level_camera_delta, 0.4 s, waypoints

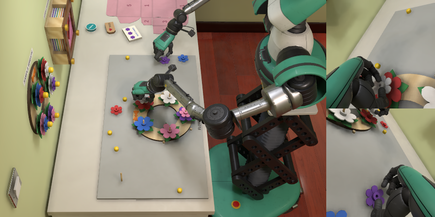R 38 1464 1527, -1 100 0, -75 -1 -67, 16, tips 17 25 107, 17 68 108, 6 43 74, -10 41 66, -21 39 59. L -49 1432 1237, 0 100 -1, 85 -1 -53, 5, tips 18 -31 106, 18 -59 107, 6 -43 69, -10 -41 61, -22 -40 55. Base. Camera 1491, 2 77 64, 100 -2 0

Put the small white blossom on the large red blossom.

R500500500t500501500i500500500m500500500r500500500l500500500 L500511500501505499498t500500499i501503499m500500500r500500500l500500500 B500500500
